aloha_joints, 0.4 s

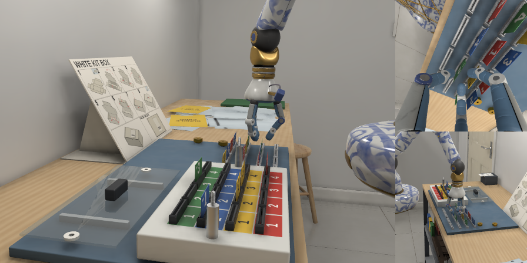R joints 6 35 -26 118 28 34 -53, 414 -188 76, 0 1 -100, 100 0 0, 28, tips 0 -22 147, 19 11 146, -19 11 146. Torso joints 521. Base. Camera 360 818 298, 21 -95 -21, -97 -22 2
[0.110, 0.604, -0.462, 2.060, 0.494, 0.593, -0.927, 0.20, 0.000, -0.022, 0.147, 0.019, 0.011, 0.146, -0.019, 0.011, 0.146, 0.521, 0.000, 0.000, 0.000]

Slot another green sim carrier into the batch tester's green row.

[0.117, 0.609, -0.453, 2.063, 0.502, 0.580, -0.932, 0.19, 0.000, -0.020, 0.147, 0.019, 0.011, 0.146, -0.019, 0.011, 0.146, 0.521, 0.000, 0.000, 0.000]
